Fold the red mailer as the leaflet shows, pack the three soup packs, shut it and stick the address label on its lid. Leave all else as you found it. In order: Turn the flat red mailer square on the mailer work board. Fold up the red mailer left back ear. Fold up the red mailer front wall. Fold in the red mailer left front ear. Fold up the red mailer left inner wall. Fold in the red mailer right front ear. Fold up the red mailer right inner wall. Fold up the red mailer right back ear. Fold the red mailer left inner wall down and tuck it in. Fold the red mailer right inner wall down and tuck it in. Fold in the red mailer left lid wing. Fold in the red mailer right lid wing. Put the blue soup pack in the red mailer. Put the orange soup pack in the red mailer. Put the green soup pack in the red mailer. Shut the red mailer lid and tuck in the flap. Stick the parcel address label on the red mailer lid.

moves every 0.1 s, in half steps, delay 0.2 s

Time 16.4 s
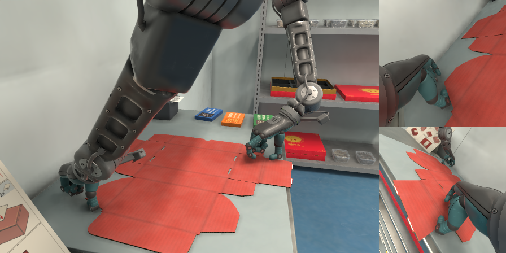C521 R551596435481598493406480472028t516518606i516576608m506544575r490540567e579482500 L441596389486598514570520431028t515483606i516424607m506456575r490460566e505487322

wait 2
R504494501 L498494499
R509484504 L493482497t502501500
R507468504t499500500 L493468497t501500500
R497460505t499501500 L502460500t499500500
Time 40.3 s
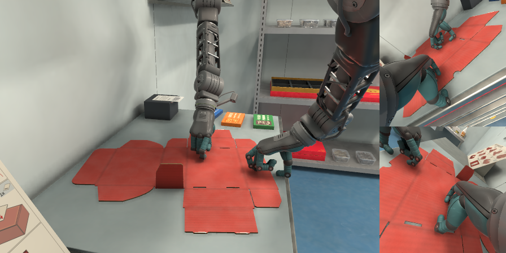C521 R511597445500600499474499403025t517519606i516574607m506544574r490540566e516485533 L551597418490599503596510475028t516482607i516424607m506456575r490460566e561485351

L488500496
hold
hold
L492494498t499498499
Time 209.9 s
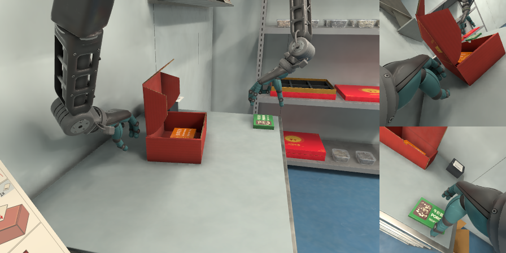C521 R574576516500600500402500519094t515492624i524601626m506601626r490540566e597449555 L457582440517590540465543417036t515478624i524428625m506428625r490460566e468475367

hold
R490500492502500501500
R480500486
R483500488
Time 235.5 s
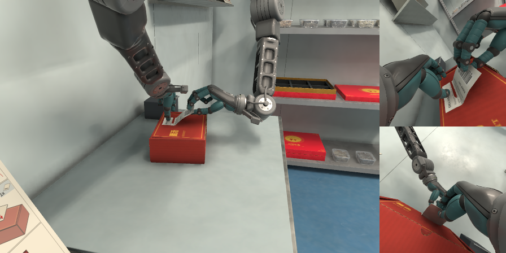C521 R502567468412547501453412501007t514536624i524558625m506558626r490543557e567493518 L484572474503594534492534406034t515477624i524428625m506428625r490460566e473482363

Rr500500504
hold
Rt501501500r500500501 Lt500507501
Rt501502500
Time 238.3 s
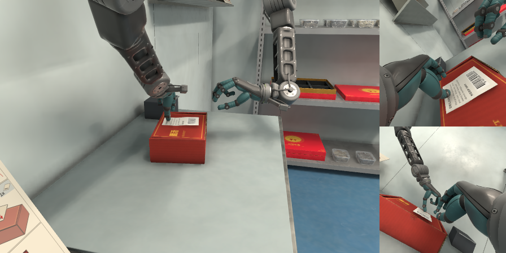C521 R525563478417556496444417497017t515531625i524562625m506563626r490540566e580484533 L484572475503594534492534406035t517478624i524428625m506428625r490460566e472482363

R545480565500488484500 L499512496t493509501
R529488542502492489500 L509512496t491509501
R513496520501496496500 L515512494t492509501
L519514495t494509501
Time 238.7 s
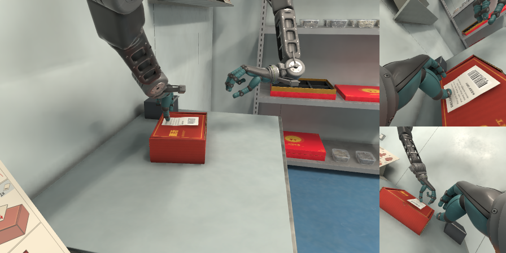C521 R538559494429569488432428489017t515531625i524562625m506563626r490540566e584470555 L483572475503594534493534406036t519478624i524428625m506428625r490460566e472482363

L521514495
L521514495t500510502
L523514494t504510503
L530514495t508510503
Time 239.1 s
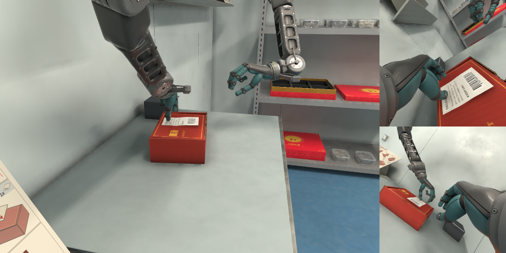C521 R539558497431571487430429487017t515531625i524562625m506563626r490540566e584468558 L486572474502594534493534406035t508478623i524428625m506428625r490460566e474483363

L535514494t512511503
L539514493t515511502
L537514493t517511502
L535516494t517511502
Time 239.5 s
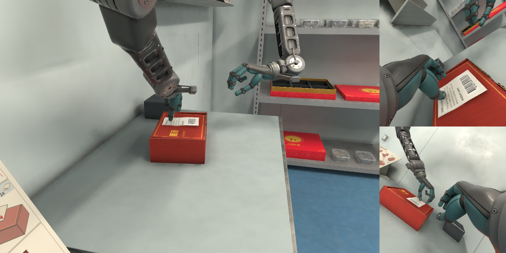C521 R539558497430571487431429487017t515531625i524562625m506563626r490540566e584468558 L490572474501594534492534406035t503477624i524428625m506428625r490460566e477484362

L539516493t518511502
L543516492t519512502
L539516493t516512501
L535516494
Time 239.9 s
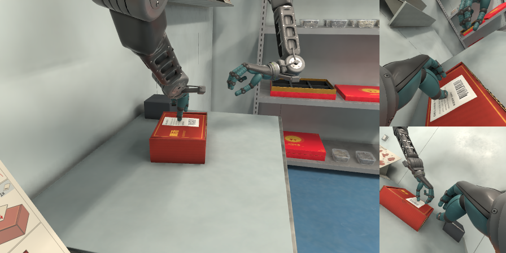C521 R539558497430571487431429487017t515531625i524562625m506563626r490540566e584468558 L496572474501594534492534406034t512477624i524428625m506428625r490460566e481486360

L537516493t508512500
L537514493t506513500
L535514494t504513501
L530506495t502513501
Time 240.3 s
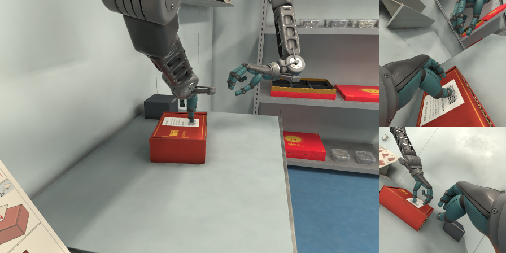C521 R539558497430571487431429487017t515531625i524562625m506563626r490540566e584468558 L503573473502594534493534406035t521477624i524428625m506428625r490460566e486487359

L519494493t501512501
L506480492t500511501
L500468490t498506500
L498466476t495494500
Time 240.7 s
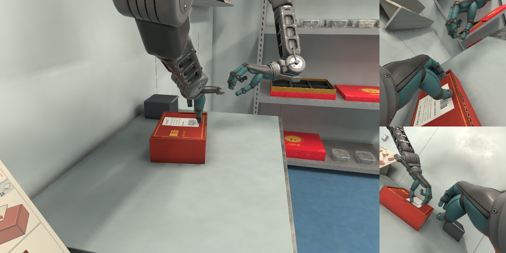C521 R539558497431571487430429487017t515531625i524562625m506563626r490540566e584468558 L508572473502594534493534406042t522484625i524428625m506428625r490460566e489488358

L497472451t494490499
L494476425t496490499
L494474409
R500500500 L497472400
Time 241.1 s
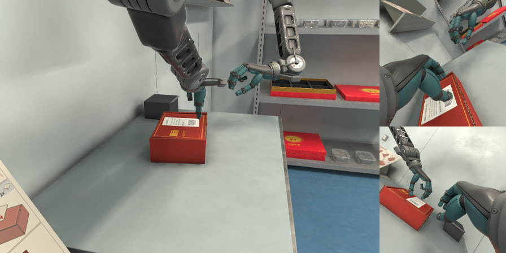C521 R539558497431571487430429487017t515531625i524562625m506563626r490540566e584468558 L508565467502594534493534406042t517484625i524428625m506428625r490460566e487483351

L494472399
L494472399
L494472399
L496474408
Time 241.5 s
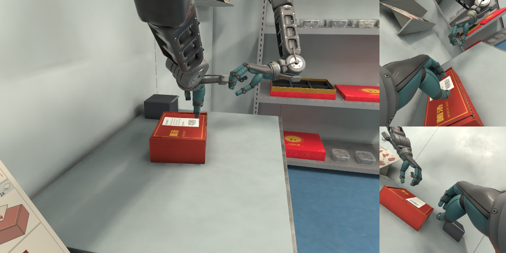C521 R539558497431571487430429487017t515531625i524562625m506563626r490540566e584468558 L506559446502594534493534406036t516479624i524428625m506428625r490460566e492471334

L497480427e537444458
L497486453e527464475
Le512484489
L499500496
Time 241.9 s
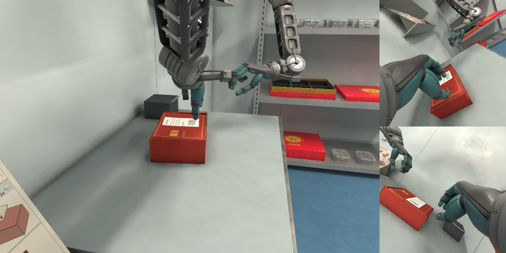C521 R539558497431571487430429487017t515531625i524562625m506563626r490540566e584468558 L505554427502594534493534406036t516479624i524428625m506428625r490460566e501457321

hold
hold
hold
hold
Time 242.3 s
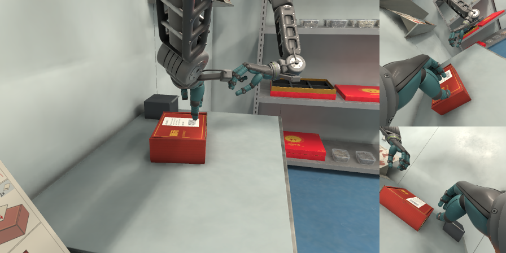C521 R539558497431571487430429487017t515531625i524562625m506563626r490540566e584468558 L505553424502594534493534406036t516479624i524428625m506428625r490460566e502455320

L500500502500502500500
hold
hold
hold
hold
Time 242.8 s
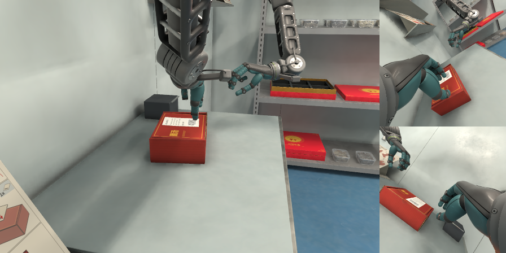C521 R539558497431571487430429487017t515531625i524562625m506563626r490540566e584468558 L505553424503594534493534406036t516479624i524428625m506428625r490460566e501455320

hold
hold
hold
hold
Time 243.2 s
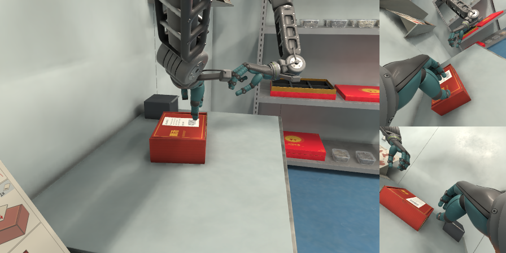C521 R539558497431571487430429487017t515531625i524562625m506563626r490540566e584468558 L505553424503594534493534406036t516479624i524428625m506428625r490460566e501455320

hold
hold
hold
hold
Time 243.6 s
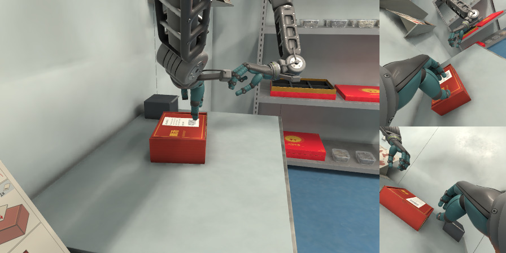C521 R539558497431571487430429487017t515531625i524562625m506563626r490540566e584468558 L505553424503594534493534406036t516479624i524428625m506428625r490460566e501455320

done
